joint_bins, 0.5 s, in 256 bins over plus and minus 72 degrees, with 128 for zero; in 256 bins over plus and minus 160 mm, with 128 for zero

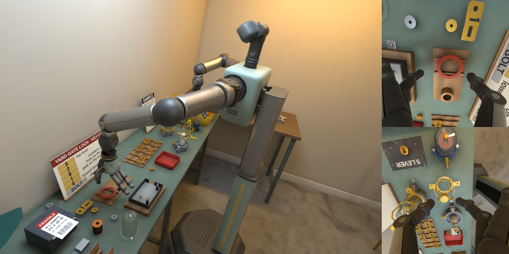R joints 93 44 -102 127 -80 -4 -13, 400 -180 182, -1 0 -100, -99 -11 1, 42, tips 0 -31 145, 23 103 129, 0 29 146, -23 103 129. L joints 92 82 -120 86 -63 2 -73, 395 599 77, -1 0 -100, 98 22 -1, 87, tips 0 54 145, 23 -102 130, 0 -52 147, -23 -101 131. Torso joints 878. Base. Camera -190 1159 824, 35 -82 -46, -87 -47 16

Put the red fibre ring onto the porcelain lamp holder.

128 128 128 128 128 128 128 86 128 128 128 128 128 128 128 128 128 128 128 128 125 127 127 124 132 130 127 178 128 128 128 128 128 128 128 128 128 128 128 128 128 128 128 128
